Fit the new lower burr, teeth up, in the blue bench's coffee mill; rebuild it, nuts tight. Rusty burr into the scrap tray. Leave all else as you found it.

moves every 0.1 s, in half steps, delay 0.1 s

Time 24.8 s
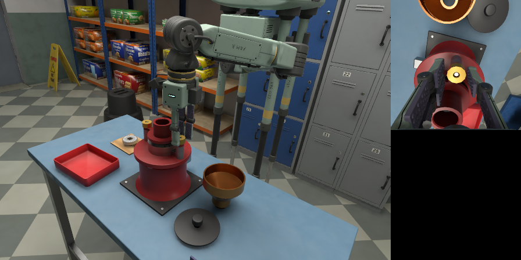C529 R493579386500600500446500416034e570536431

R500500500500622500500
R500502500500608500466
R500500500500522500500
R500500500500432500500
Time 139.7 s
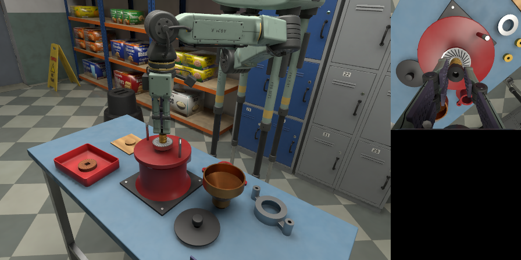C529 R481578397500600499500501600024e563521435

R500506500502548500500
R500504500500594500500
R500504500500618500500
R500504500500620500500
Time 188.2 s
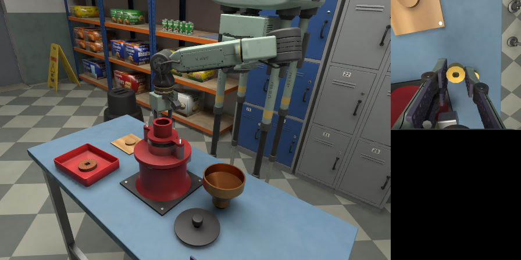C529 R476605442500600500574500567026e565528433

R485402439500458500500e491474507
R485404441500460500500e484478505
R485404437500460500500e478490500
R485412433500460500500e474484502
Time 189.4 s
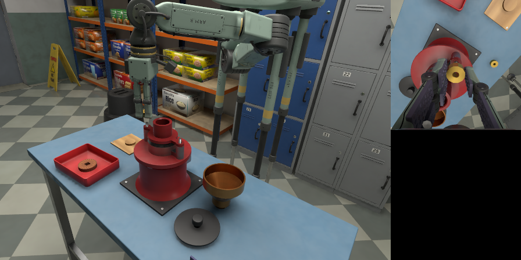C529 R468572408499600500514500599026e554522433

hold
R500500500
hold
R500506500
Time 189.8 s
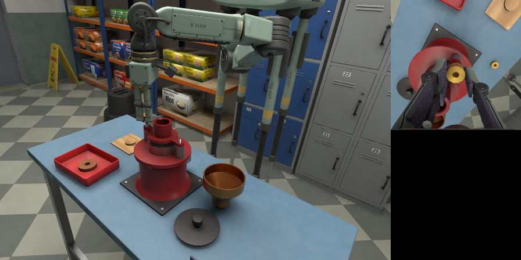C529 R468574408499600500514500599026e555522433

R500510500498500500500
R500516500
R500518500
R500518500
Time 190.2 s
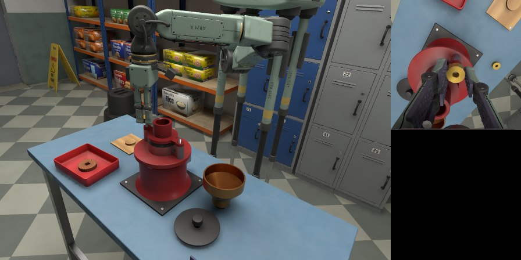C529 R468576408499600500514500599026e555523433

R500514500500508500500
R500508500500548500500
R500504500500594500500
R500504500500616500500
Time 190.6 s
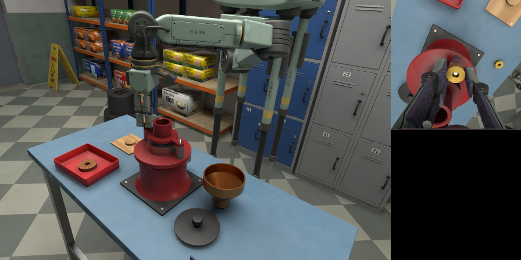C529 R468578408500600500528500596026e555525432

R500504500500622500500
R500504500500624500500e499532490
R500504500500622500500
R500504500500624500500
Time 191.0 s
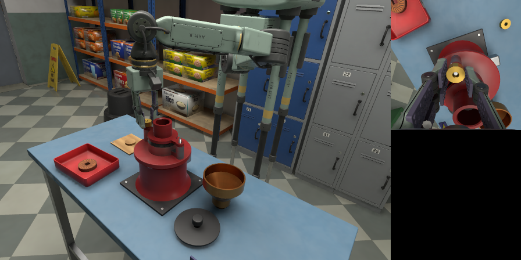C529 R468578408500600500591500542026e555530430

R500504500500622500500
R500504500500626500500
R500504500500624500500e500508498
R500504500500624500500e500498500
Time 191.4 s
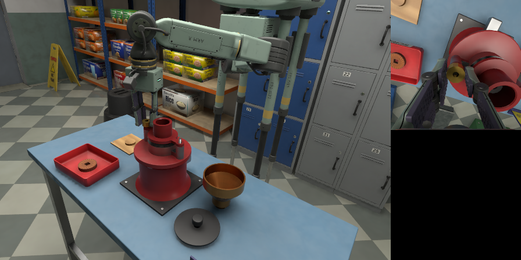C529 R468578407500600500590500457026e554535429

R500504500500622500500
R500504500500626500500
R500504500500624500500e504496502
R500504500500624500500
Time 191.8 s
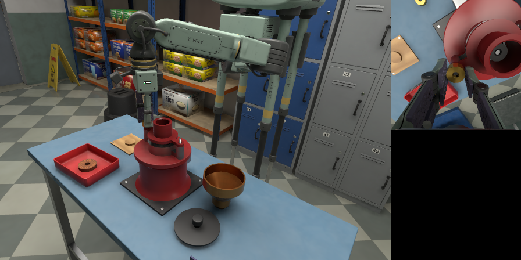C529 R468579408500600500524500403026e554536428

R500504500500624500500
R500504500500624500500e500510498
R500504500500624500500e504492502
R500504500500622500500
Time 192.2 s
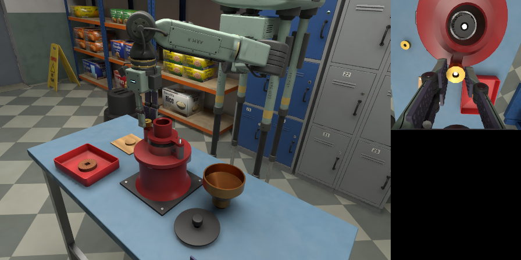C529 R468579408500600500449500414026e554536428

R500504500500624500500
R500504500500622500500e502502500
R500504500500622500500e506486504
R500504500500624500500
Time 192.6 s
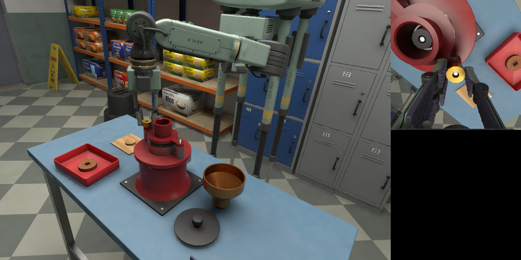C529 R468579408500600500400500496026e554536428

R500504500500616500500
R500504500500572500500
R500504500500530500500
hold
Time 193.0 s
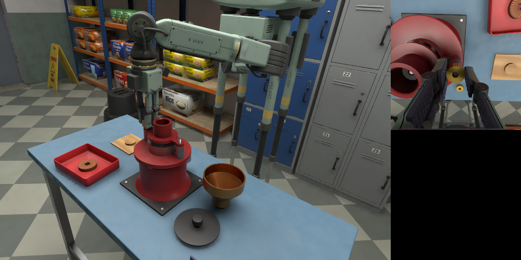C529 R468579408500600500424500565026e554536428

hold
R500504500500450500510
R500504500500402500508
R500502500500378500500
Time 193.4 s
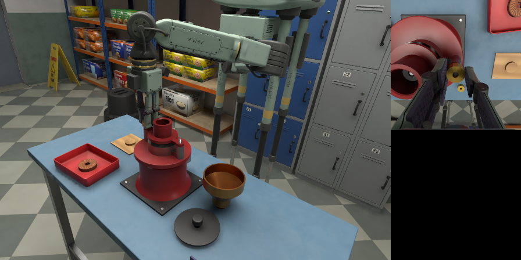C529 R468579408500600500418500557027e554536429

R500498498500374500500
R500498498500376500500
R500500500500376500500
R500500500500378502500
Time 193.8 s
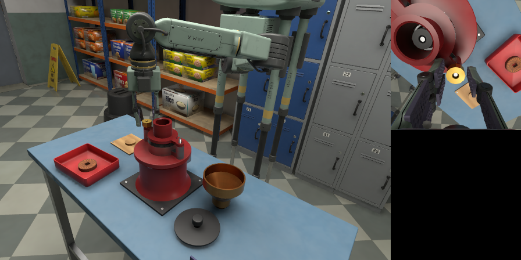C529 R468579407501600500402501483034e554532430

R500498500500374502500
R500498500500376500500
R500500502500380500500
R500500500500374500500e500494502
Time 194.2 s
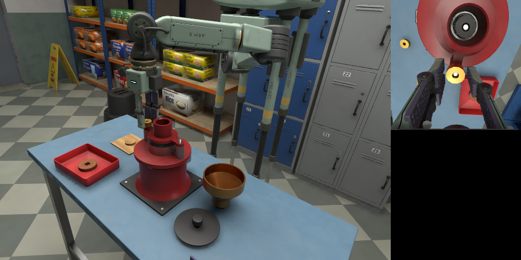C529 R468579407500600500461500408034e555527431

R500500500500376500500
R500500500500378500500e500504498
R500500500500378500500
R500500500500374500500e502496502
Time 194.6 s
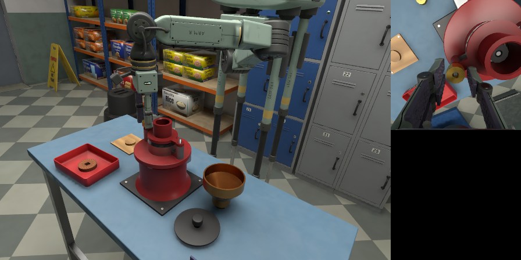C529 R468579408500600500547500412034e554525432

R500500500500378500500e502506498
R500500500500380500500
R500500500500378500500e502506498
R500498500500374500500e502504500
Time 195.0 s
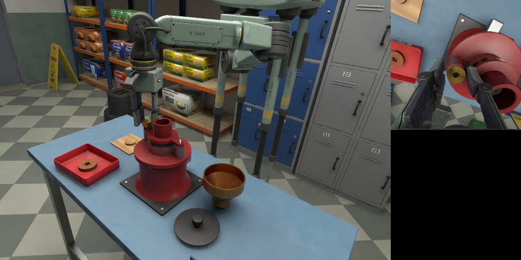C529 R468579408500600500598500481034e555525432

R500500500500376500500e500500500
R500500500500378500500e500500500
R500500500500376500500
R500500500500378500500e499482508
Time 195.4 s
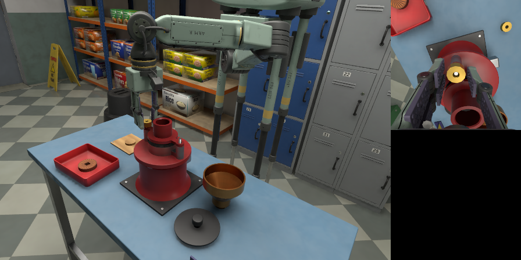C529 R468579407500600500582500557034e555525432

R500498500500392500466
R500500500500474500500
R500500500500564500500
R500502500500614500500
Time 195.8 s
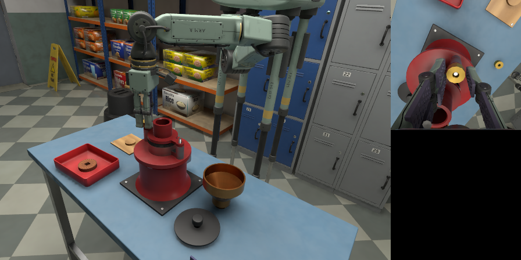C529 R468579408500600500524500597028e555522433

R500502498500624500500
R500502498500626500500
R500502500500624500500
R498502500500624500500
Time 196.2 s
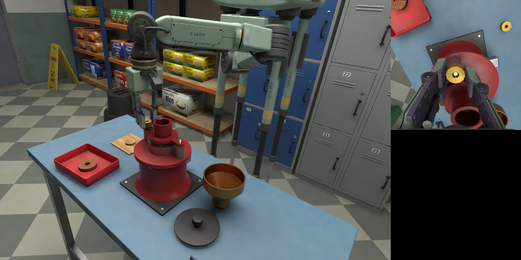C529 R468579408500600500589500546026e555528431

R498502500500622500500
R498502500500622500500e495532490
R498502500500624500500
R500502500500624500500
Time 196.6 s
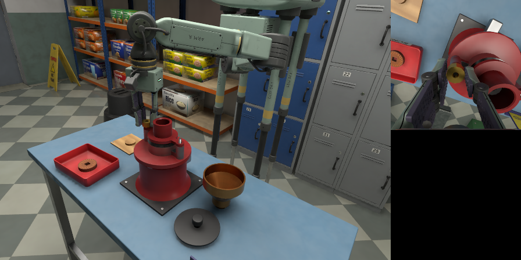C529 R468579408500600500592500460026e554533429

R498502500500622500500e498502500
R498502500500624500500e500492502
R500502500500624500500
R500502500500622500500
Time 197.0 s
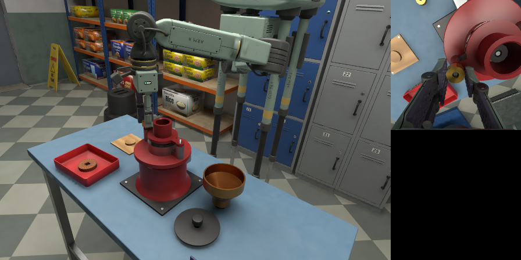C529 R468579407500600500536500407026e554535429

R500502500500622500500e500492502
R500502502500624500500
R500502500500626500500
R500502500500622500500e500502500
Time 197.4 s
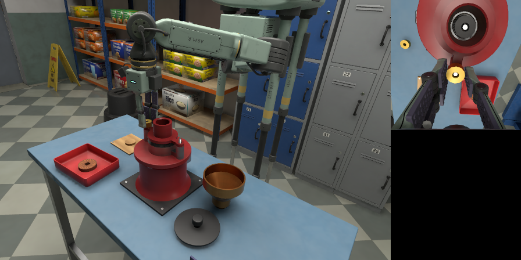C529 R468579407500600500441500420026e554535429

R500502500500624500500e500490502
R500502500500624500500
R500502500500626500500
R500502500500622500500e502496502
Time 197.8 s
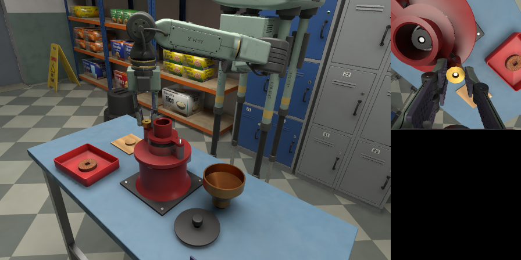C529 R468579408500600500401500485026e554535429

R500502500500608500510e504486504
R500502500500526500508
R500500500500436500500
R502498500500388500500
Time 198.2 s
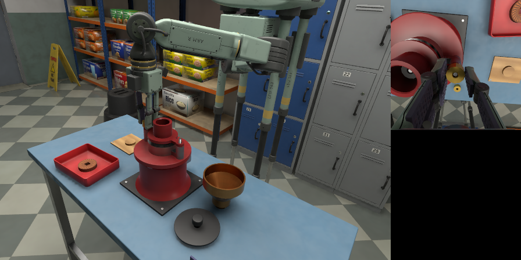C529 R468579408500600500419500558027e554534429

R502498500500376500500
R500500500500376500500
R498500500500378500500
R500500500500378500500
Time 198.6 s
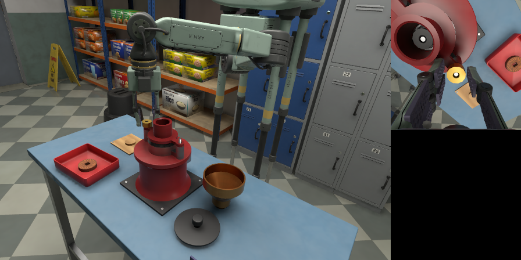C529 R468579408500600500404500472034e555530430

R500500500500378500500
R500500500500376500500e502490504
R500500500500378500500
R500500500500376500500e502500500
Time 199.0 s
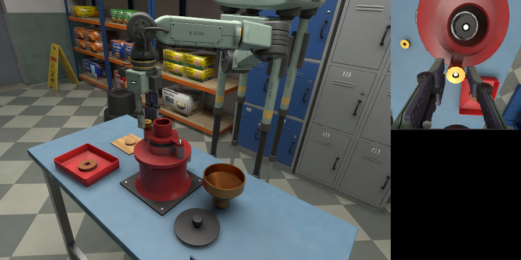C529 R468579408500600500451500413034e554525432

R500498500500378500500e500504498
R500500500500374500500e500500500
R500500500500376500500e500506498
R500500500500376500500
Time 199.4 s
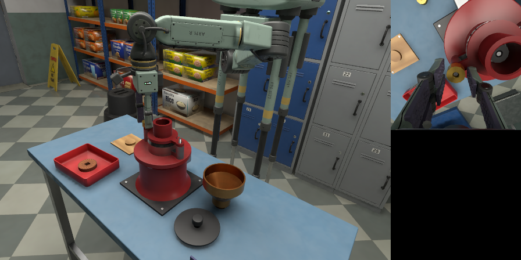C529 R468579408500600501547500412034e555525432

R500502500500376500500e500504498
R500500500500374500500e500502498
R500500500500376500500
R500500500500376500500e500502500
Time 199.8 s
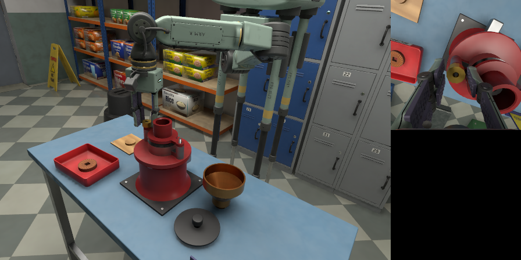C529 R468579408500600500598500481034e555526432

R500500500500378500500
R500502500500376500500e500502500
R500498500500378500500e500504498
R500500500500378500500
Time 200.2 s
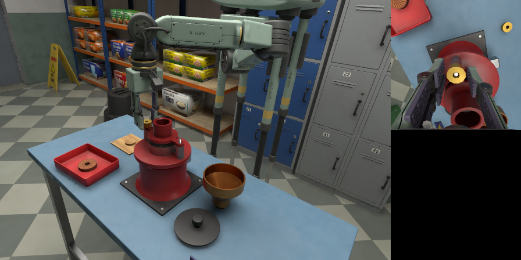C529 R468579407500600500575500566034e555525432

R500500500500386500500
R500498500500428500500
R500498500500470500500
hold
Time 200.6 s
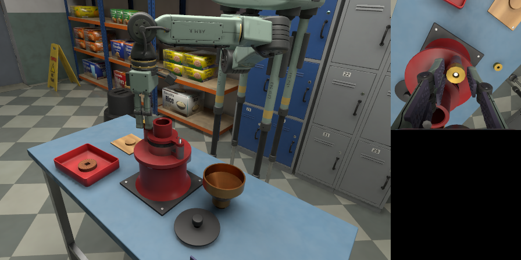C529 R468579408500600499511501599034e555522433

hold
R500502500500550500466
R500502500500600500500
R500502500500624500500e503536486
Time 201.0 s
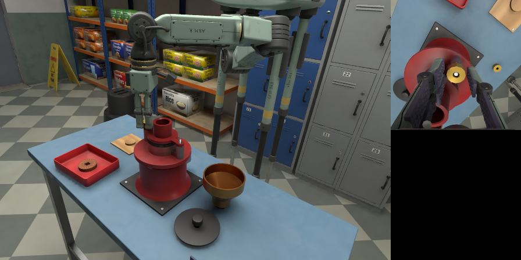C529 R468579408500600499520501598034e555523433

R500500500500620500500
R500500500500624500500
R500500500500624500500
R500500500500622500500
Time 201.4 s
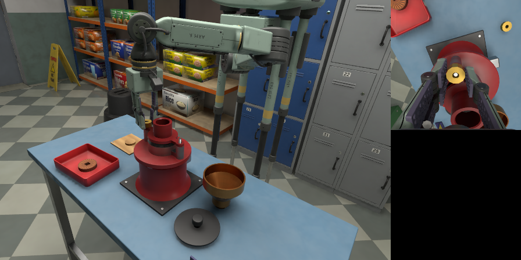C529 R468579408500600500589500546026e555529431

R500500500500624500500
R500500500500622500500
R500500500500624500500
R500500500500626500500
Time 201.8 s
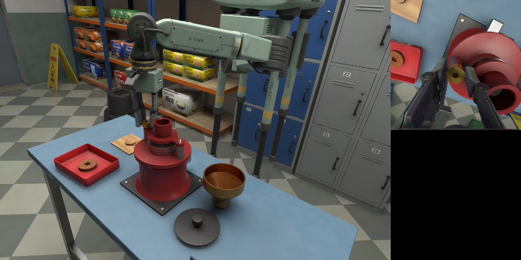C529 R468579408500600500592500460026e555534429

R500500500500622500500e498498500
R500500500500622500500
R500500500500626500500
R500500500500626500500e500494502
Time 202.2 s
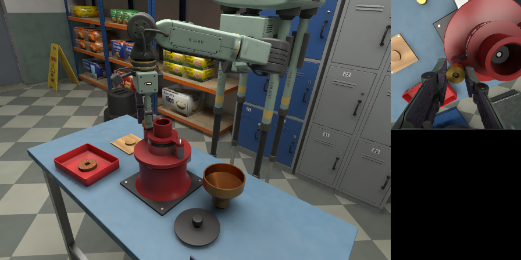C529 R468579408500600500537500407026e554535429

R500500500500622500500
R500500500500622500500
R500500500500626500500e500508498
R500500500500624500500e500490502
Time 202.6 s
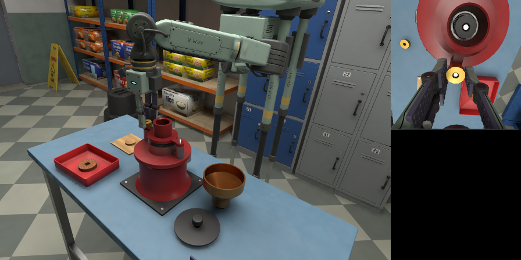C529 R468579408500600500441500419026e554536428

R500500500500622500500
R500500500500622500500e502502500
R500500500500624500500
R500500500500624500500e502492502
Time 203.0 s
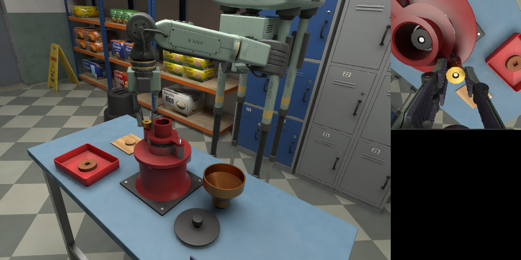C529 R468579408500600500400500495026e554536429

R500500500500608500510
R500500500500524500508
R500498500500434500500
R500498500500386500500
